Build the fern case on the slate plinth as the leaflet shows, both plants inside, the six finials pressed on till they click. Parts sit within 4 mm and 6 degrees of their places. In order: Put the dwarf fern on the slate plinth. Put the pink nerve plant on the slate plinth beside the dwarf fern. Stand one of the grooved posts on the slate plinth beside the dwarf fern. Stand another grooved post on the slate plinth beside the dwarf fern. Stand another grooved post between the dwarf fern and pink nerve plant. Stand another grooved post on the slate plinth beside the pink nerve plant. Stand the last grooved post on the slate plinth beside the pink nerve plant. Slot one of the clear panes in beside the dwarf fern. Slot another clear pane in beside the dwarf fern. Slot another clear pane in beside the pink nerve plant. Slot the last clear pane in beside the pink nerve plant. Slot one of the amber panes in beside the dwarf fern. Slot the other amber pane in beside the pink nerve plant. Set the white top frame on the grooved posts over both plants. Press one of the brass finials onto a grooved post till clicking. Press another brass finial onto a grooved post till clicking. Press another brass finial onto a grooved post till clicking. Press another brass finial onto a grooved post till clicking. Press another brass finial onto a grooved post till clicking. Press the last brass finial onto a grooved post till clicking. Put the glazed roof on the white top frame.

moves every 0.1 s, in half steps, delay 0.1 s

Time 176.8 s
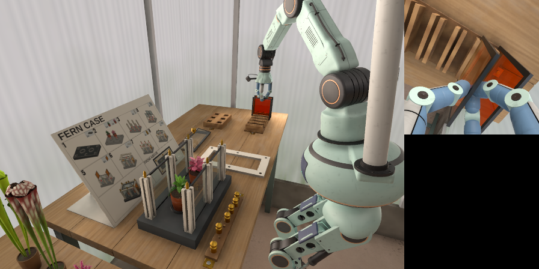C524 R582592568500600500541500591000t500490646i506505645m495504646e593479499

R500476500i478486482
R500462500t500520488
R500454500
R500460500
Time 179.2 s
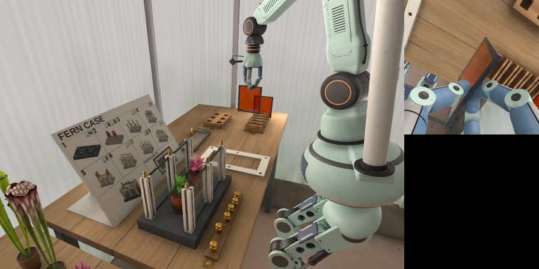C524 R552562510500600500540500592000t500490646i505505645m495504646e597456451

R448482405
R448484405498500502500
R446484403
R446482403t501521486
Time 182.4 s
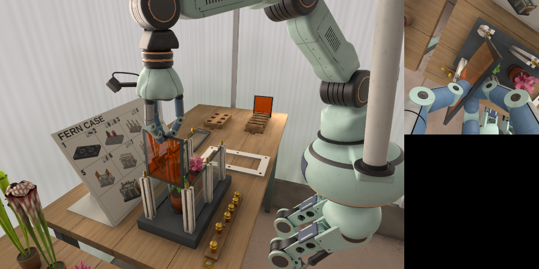C524 R477554366497600499540502592000t500490646i505504645m494503646e553483411

Rt501521487
Rt501521487i479483480m515483486
R500500500500498500500t501521487
R500498500500496500500t501521487
R500498500500496500500t501522487m515484487
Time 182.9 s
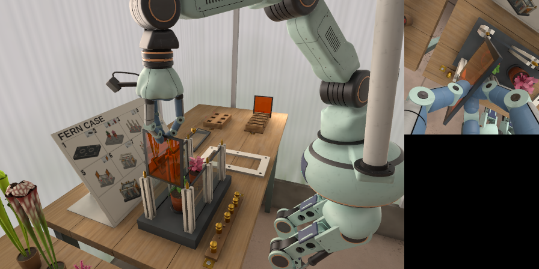C524 R477553366497600499539502592000t500490646i505504645m494503646e553483411

R500498500500494500500t501522487
R500498500500494498500t501522487
R500498502500496498500t501522487
R500498502500496500500t501522487i479482480
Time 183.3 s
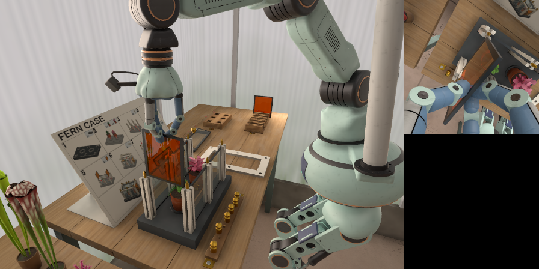C524 R477553366498600499535502594000t500490646i505504645m494503646e553483411

R500498500500496500500t501522487
R500498500t501522487
Rt501522487m514484488
Rt501522487i480482480
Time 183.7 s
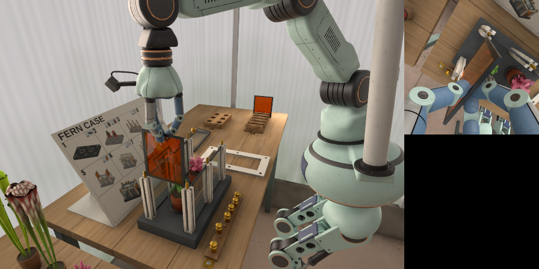C524 R477553366498600499533502594000t500490646i504504645m494503646e552483411

Rt501522487
Rt501522487
Rt501522486
R500500500t501522486
R500502500t501522486m514485488
Rt501522486
R500504500t501522486
R500506500t501522486
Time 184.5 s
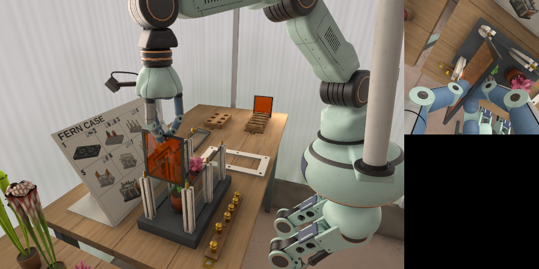C524 R477553366498600499533502594000t500490646i504504644m493503646e552483411

R502506500t501522486i480481479
R504504498t501522486
R502504498t501522486
R500506500t501522486m513485489
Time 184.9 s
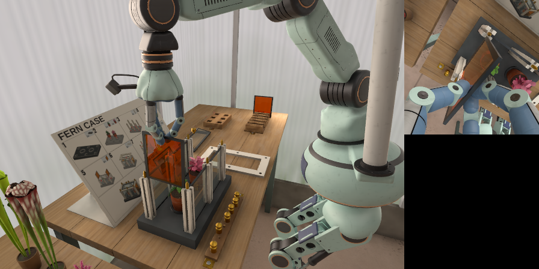C524 R477554366498600499533502594000t500490646i504504644m493503646e553483411

R500506500t501522486
R500506500t501522486
R500504500t501522486
Rt501522486
